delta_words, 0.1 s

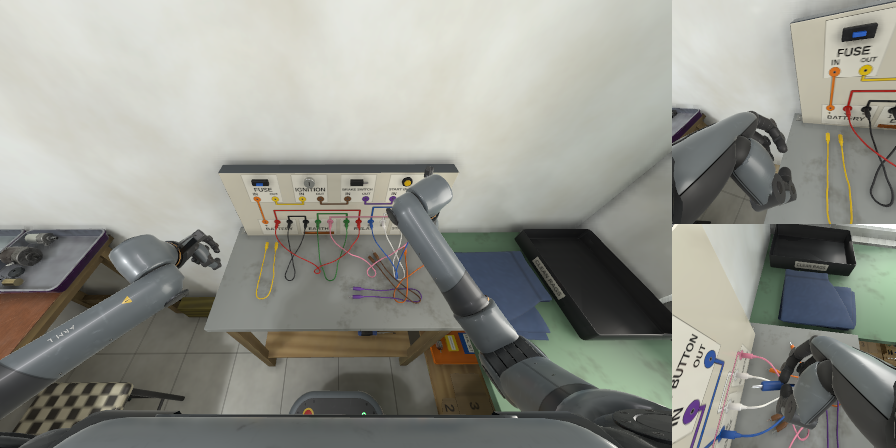R 225 526 452, -37 79 48, 82 52 -23, 0, tips 16 39 108, 25 53 109, 6 44 67, -13 42 59. L -329 532 342, 36 92 13, 57 -11 -81, 10, tips 17 -28 108, 26 -65 109, 6 -44 75, -13 -40 67. Base. Head 0 49. Camera 699, 0 75 66, 100 0 0

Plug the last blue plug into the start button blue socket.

R right 15 up 4 away 30 cw 10 tipleft 1t502504498i500496498m500500501r500500502 L right 0 open 1t500500500i500500500m500500499r500500500 B500500500 E501500
